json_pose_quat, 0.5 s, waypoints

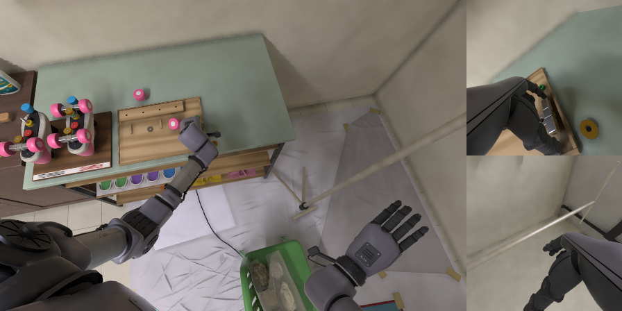R 444 -255 299, 75 -49 -44, 58 16 80, 96, tips 15 -12 123, 26 105 124, 5 106 125, -16 106 122, -40 102 103. L 481 377 26, 0 0 -100, -66 -75 0, 57, tips 15 3 124, 25 -95 126, 5 -43 74, -11 -40 66, -27 -38 60. Base. Head 33 69. Camera 207 30 869, 30 20 -93, 54 -84 0
{"right": {"position": [0.444, -0.255, 0.299], "rotation": [0.509, 0.633, 0.566, 0.139], "gripper": 0.096, "thumb": [0.015, -0.012, 0.123], "index": [0.026, 0.105, 0.124], "middle": [0.005, 0.106, 0.125], "ring": [-0.016, 0.106, 0.122], "little": [-0.040, 0.102, 0.103]}, "left": {"position": [0.481, 0.377, 0.026], "rotation": [0.001, 0.936, -0.353, -0.001], "gripper": 0.057, "thumb": [0.015, 0.003, 0.124], "index": [0.025, -0.095, 0.126], "middle": [0.005, -0.043, 0.074], "ring": [-0.011, -0.040, 0.066], "little": [-0.027, -0.038, 0.060]}, "base": [0.000, 0.000, 0.000], "head": [0.575, 1.201]}

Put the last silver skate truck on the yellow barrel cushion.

{"left": {"position": [0.483, 0.376, 0.026], "rotation": [0.003, 0.937, -0.349, 0.004], "index": [0.025, -0.096, 0.126], "middle": [0.005, -0.044, 0.074]}, "base": [0.000, 0.000, -0.001], "head": [0.572, 1.200]}
